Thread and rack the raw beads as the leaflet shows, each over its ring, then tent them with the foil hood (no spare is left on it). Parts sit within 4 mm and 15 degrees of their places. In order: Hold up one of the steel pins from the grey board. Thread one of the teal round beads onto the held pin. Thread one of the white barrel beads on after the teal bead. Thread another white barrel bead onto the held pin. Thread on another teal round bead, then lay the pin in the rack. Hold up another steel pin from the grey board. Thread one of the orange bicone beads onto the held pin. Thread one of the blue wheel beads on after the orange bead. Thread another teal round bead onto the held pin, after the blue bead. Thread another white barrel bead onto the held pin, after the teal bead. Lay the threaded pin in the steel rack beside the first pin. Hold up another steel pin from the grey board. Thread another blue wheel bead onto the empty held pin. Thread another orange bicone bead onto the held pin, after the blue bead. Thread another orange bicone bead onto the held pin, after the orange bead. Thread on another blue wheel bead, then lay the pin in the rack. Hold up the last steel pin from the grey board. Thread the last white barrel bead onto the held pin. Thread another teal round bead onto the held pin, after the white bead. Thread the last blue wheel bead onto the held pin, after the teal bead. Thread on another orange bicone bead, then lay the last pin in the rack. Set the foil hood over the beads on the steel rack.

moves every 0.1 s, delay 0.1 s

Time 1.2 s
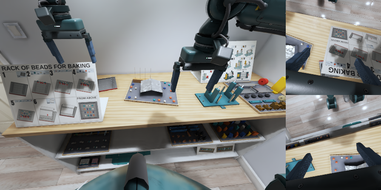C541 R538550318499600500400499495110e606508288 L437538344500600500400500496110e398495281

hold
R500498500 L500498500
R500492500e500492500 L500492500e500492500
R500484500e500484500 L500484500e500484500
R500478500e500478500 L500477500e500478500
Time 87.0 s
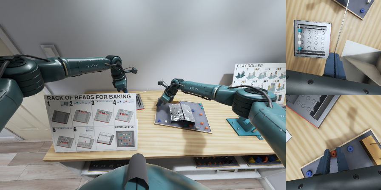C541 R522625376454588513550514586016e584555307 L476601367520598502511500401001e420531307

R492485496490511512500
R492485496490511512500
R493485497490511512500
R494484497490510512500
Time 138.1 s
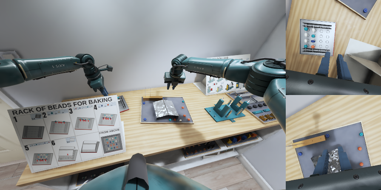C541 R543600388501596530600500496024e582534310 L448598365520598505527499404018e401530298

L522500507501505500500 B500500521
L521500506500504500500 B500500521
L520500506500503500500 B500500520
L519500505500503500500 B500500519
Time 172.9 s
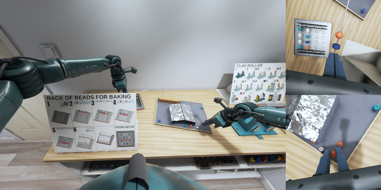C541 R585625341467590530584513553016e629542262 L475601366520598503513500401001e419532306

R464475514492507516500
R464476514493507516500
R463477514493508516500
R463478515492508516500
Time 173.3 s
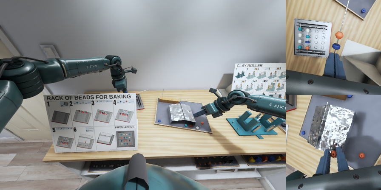C541 R570614346450583524583538542016e626542269 L475601366520598503513500401001e419532306

R463480516492507516500e490500520
R461482516493507516500e489501520
R460483516493508516500e488504520
R461485516493507516500e488507518
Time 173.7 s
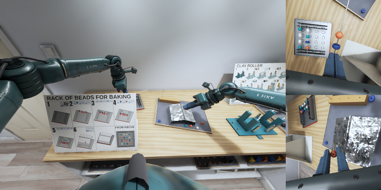C541 R553606353434572521575561527016e621543278 L475601366520598503513500401001e419533306

R461484517493507516500e487508519
R461484517493507516500e487508517
R460483516493508516500
R460483516493508516500
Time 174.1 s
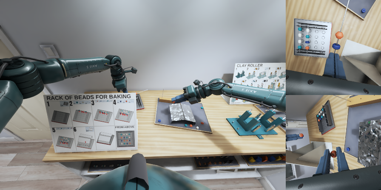C541 R537598360421557522560579512016e615546286 L475601366520598503513500401001e419532306

R461485516493508516500
R461485516493507516500
R461485515493507516500
R462486514493507515500
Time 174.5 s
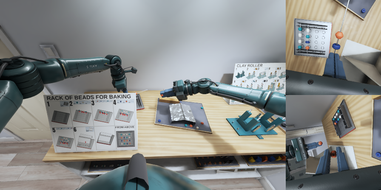C541 R520592366412540525540591497016e608552292 L475601366520598503513500401001e419532306

R470492509495506511500
R480497504497504508500
R490499501498502504500
hold
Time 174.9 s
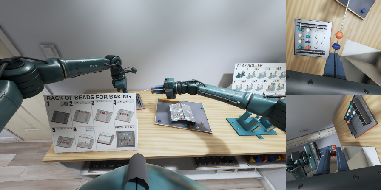C541 R509589370409528529525596488016e603556295 L475601366520598503513500401001e419532306

R500500500
hold
hold
hold
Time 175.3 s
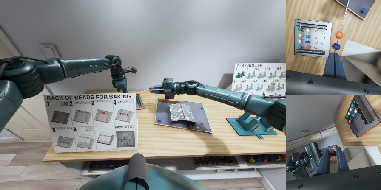C541 R508589370409528529525596487016e603556295 L475601366520598503513500401001e419532306

R500500503
R499500506
R497500508
R497501507501500499500
R497501505
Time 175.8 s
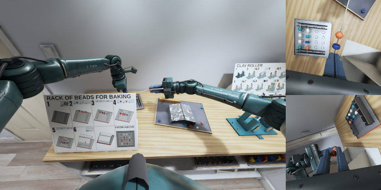C541 R508589372409528529525596487016e601556297 L475601366520598503513500401001e419532306

R497501502
R495502500
R493502499
R490503499
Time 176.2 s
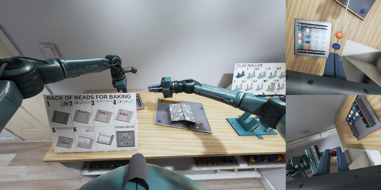C541 R506589373409529530526596488016e600557298 L475601366520598503513500401001e419532306

R487503498
R482505498
R476506497
R476506497
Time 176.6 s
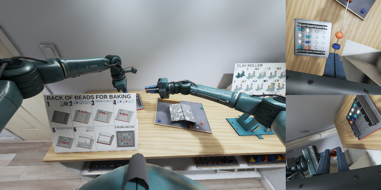C541 R499591372409529530526596488016e596558300 L475601366520598503513500401001e419532306

R480505498
R489503499
hold
hold
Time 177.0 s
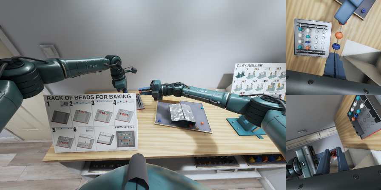C541 R492593371409529530526596488016e593559302 L475601366520598503513500401001e419532306

hold
R500500500500500500509
hold
hold
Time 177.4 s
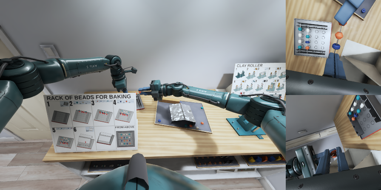C541 R493593371409529530526596488025e593559302 L475601366520598503513500401001e419532306

hold
R502499500
R509497497500500499500
R516494494500500497500
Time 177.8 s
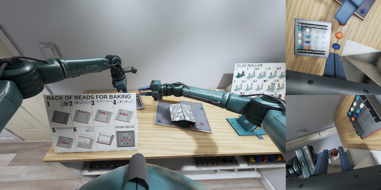C541 R494592371409529530527596488025e594558301 L475601366520598503513500401001e419532306

R521493489502498491500
R522493485504497486500
R523494484505497482500
R523497484504497481500
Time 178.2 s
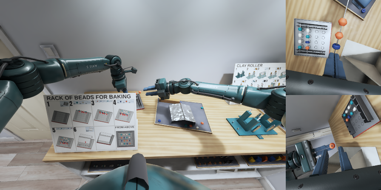C541 R503590365415544529544590494025e602544299 L475601366520598503513500401001e419532306

R523499485504496481500
R522503485504496481500e502454495
R519509487504497481500e493456499
R514515490504497482500e485461503
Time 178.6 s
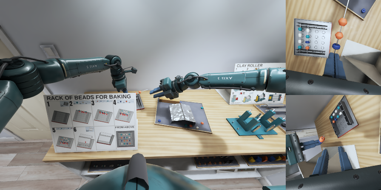C541 R512591359429564529567574502025e602525297 L475601366520598503513500401001e419532307

R511522492504496481500e477465507 L500500500
R509525494505496481500
R508524495504497483500
R507521495504497485500e470480509
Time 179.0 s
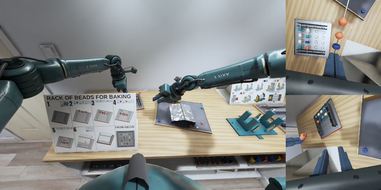C541 R516601356446578530584554509025e591511301 L475601366520598503513500401001e419532306

R507520495503497486500e480492507
R507521495503497485500e485500507
R507523495504498484500e485504508
R507524495505498483500e486508509
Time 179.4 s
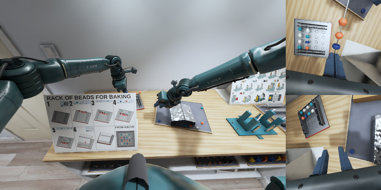C541 R519610354463587533593534516025e583510304 L475601366520598503513500401001e419532306

R508525495505497482500e490516510
R508527495505497482500e495524510
R508527496505497483500e495528510
R505525497504498487500e498529508
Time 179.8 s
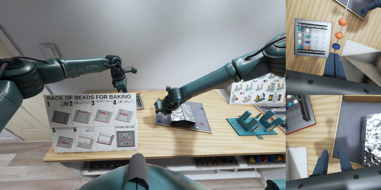C541 R523622352485591538597507521025e580519308 L475601366520598503513500401001e419532306

R503522498502499492500e502526505
R502514498
hold
hold
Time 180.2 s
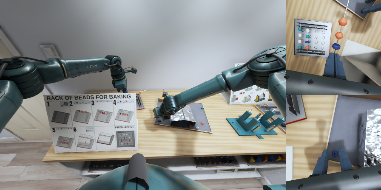C541 R523628351491591539598500522025e580526310 L475601366520598503513500401001e419532306

R500500500
R500501500
R500508498e504510500
R500515496500499500500e507522500
R500519496e509526499
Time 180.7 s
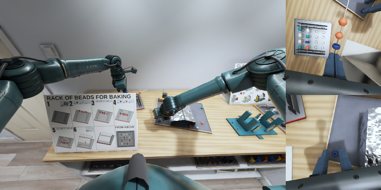C541 R523631350491592539597500522025e582531310 L475601366520598503513500401001e419532306

R500518498e507526499
R500512499e504517499
hold
hold
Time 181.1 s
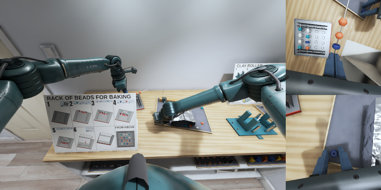C541 R524636350491592539597500523025e584538309 L475601366520598503513500401001e419532306

hold
R500500500500500500490
hold
hold
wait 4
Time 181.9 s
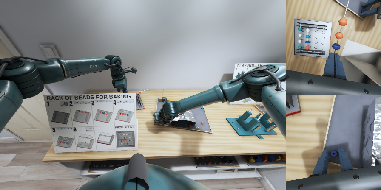C541 R524636350491591539597500523017e584538309 L475601366520598503513500401001e419532306

R500500500500500500497
R500499500
R500492501e506500498
R499483502500501501500e513500495
R496476505499502507500e522502490
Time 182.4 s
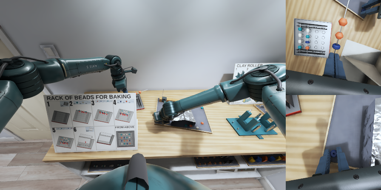C541 R523633350490591539597500523017e586538308 L475601366520598503513500401001e419532306

R493474509497502514500e525502488
R492477512495503517500e521502489
R490479513495503518500e515499492
R490480512495503519500
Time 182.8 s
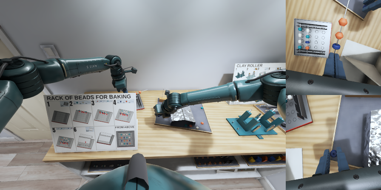C541 R520624354474590535596520518017e594538304 L475601366520598503513500401001e419533306

R492479512495503519500
R494478511495503518500
R494477510496503518500
R495477510496504519500
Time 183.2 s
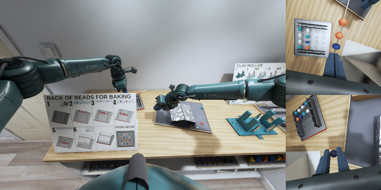C541 R517614359452582531588547512017e600539300 L475601366520598503513500401001e419532306

R495478510495504519500
R495477510495503519500
R495477509495503519500
R495477509495503518500
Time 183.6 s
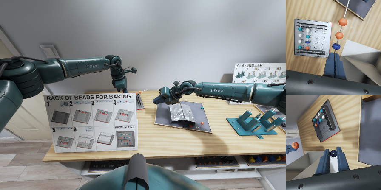C541 R515604363432568528572570504017e605546296 L475601366520598503513500401001e419532306

R494477509495503518500
R494477510496503519500
R494478510496503519500
R493480508495503518500
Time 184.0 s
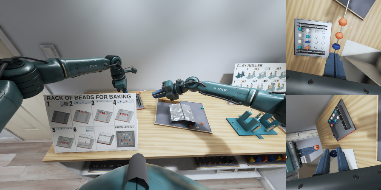C541 R513594367418549528550586496017e605554294 L475601366520598503513500401001e419532306

R491484506495503518500
R490490504497503514500
R491497502498502510500
R494499500
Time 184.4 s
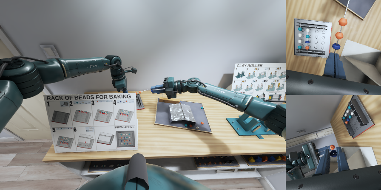C541 R509588369409531529529595489017e603562293 L475601366520598503513500401001e419532306

R498501499499500502500
hold
R500500500
hold
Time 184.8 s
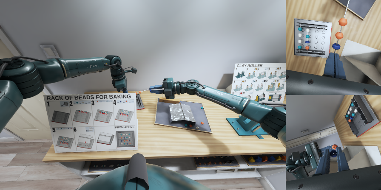C541 R509588369409529529526596488017e603563293 L475601366520598503513500401001e419532306

R499500503
R499501506
R498502507
R497502507
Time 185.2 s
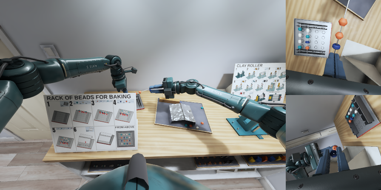C541 R508588371409529529526596488017e601563294 L475601366520598503513500401001e419532306

R497501505
R496501503501501499500
R495502500
R494502499500500500500
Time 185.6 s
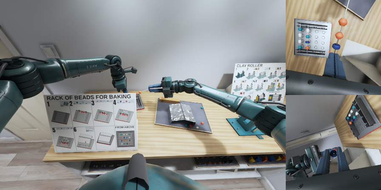C541 R507589373409529529527596488017e600563295 L475601366520598503513500401001e419532306

R491502499
R489503499
R486504498
R485504498
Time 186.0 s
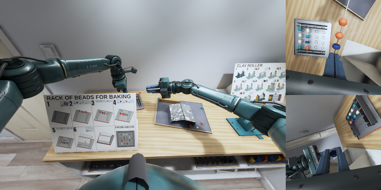C541 R503590372409529529526596488017e597564297 L475601366520598503513500401001e419532306

R489503499
R496501500
hold
hold
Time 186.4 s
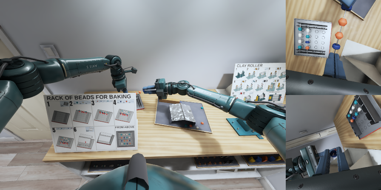C541 R499591372409529529526596488017e596564298 L475601366520598503513500401001e419532306

R500500500500500500507
hold
hold
hold
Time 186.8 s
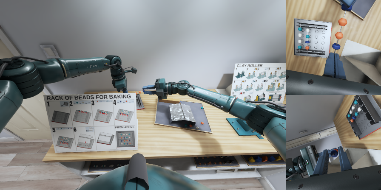C541 R499591372409529529526596488024e596564298 L475601366520598503513500401001e419532306

R504499499
R511497496500500499500
R519495493500500495500
R523494489499501489500
